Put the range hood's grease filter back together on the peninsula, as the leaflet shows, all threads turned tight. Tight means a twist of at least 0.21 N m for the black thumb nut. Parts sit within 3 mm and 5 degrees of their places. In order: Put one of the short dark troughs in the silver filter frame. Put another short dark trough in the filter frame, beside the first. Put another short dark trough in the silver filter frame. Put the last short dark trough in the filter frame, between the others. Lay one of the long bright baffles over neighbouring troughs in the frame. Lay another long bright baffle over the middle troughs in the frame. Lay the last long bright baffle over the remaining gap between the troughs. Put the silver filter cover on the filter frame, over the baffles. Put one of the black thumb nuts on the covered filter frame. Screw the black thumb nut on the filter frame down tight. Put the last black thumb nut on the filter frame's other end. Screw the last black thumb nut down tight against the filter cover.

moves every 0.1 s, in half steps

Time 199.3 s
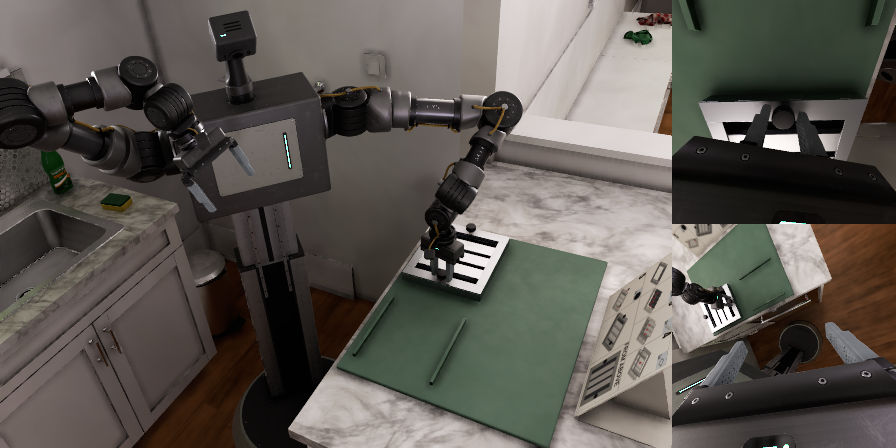C537 R432676518543590490437522425110e345612497 L550789564500600500421500561037e589685597

L501498498500382500500
L500500500500382500500
L500500500500382500500e500500500
L500500500500382500500
L500498500500382500500
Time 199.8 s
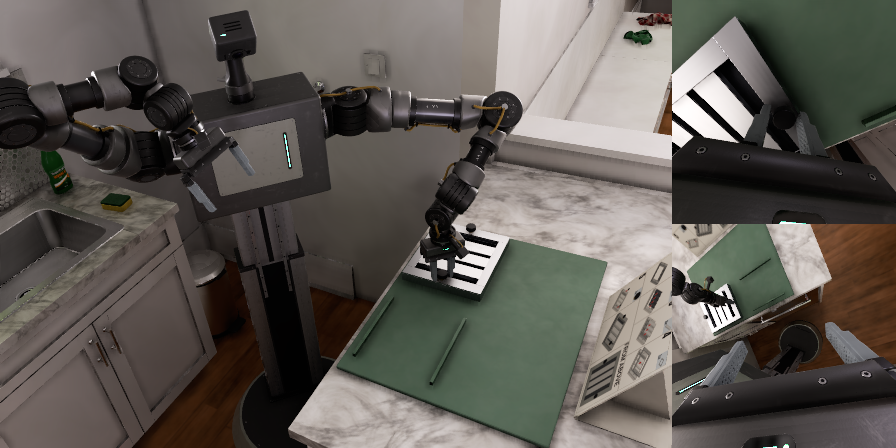C537 R432676518543590490437522425110e345612497 L550789564500600500407500464037e589685597

L500500500500382500500e502498501
L500500500500382500500
L498500499500384500500
L498498499500382500500
L499500502500382500500e501496498
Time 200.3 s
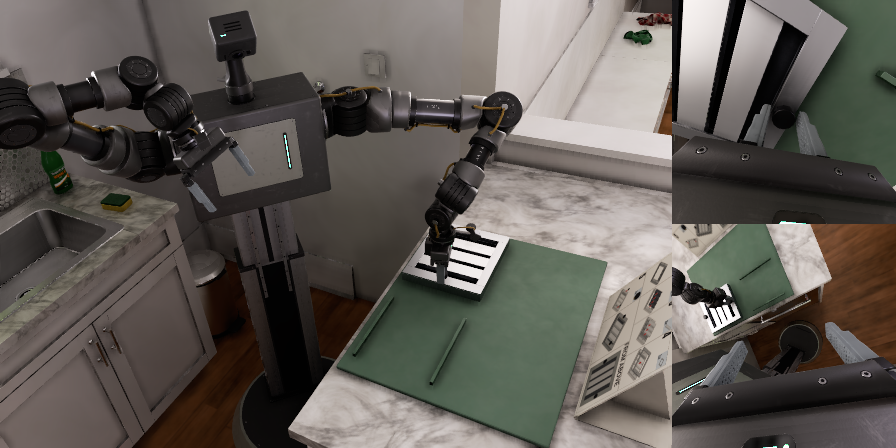C537 R432676518543590490437522425110e345612497 L550789564500600500483500402037e589686598

L500500500500382500500
L500500500500382500500
L500500500500382500500
L500500500500380500500
L500500500500382500500
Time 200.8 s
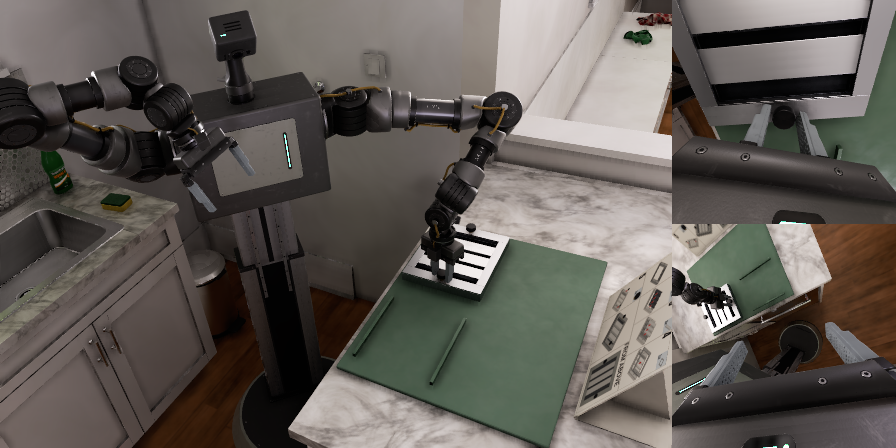C537 R432676518543590490437522425110e345612497 L550789564500600500576500435037e589686598

L500498500500382500500e501498498
L500498500500382500500
L500500500500382500500
L499500502499382502500e499496502
L499500502499382502500
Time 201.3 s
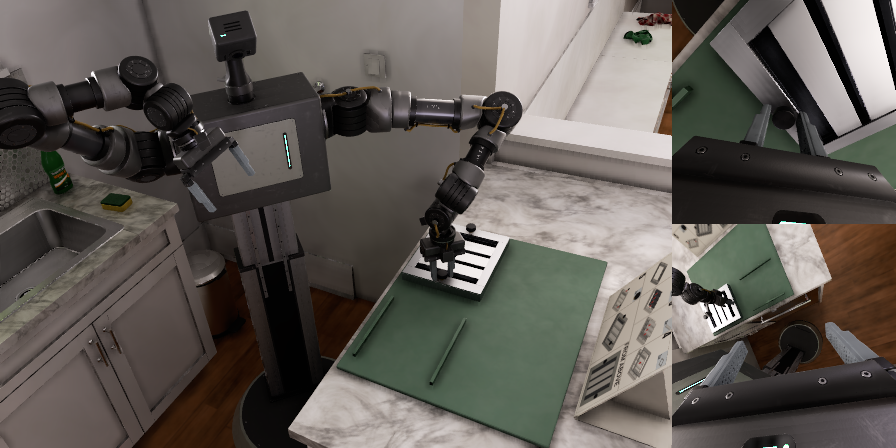C537 R432676518543590490437522425110e345612497 L550789564500600500595500531037e589686598

L500498500500388500500
L500500500500428500500
L498500499500470500500
hold
hold
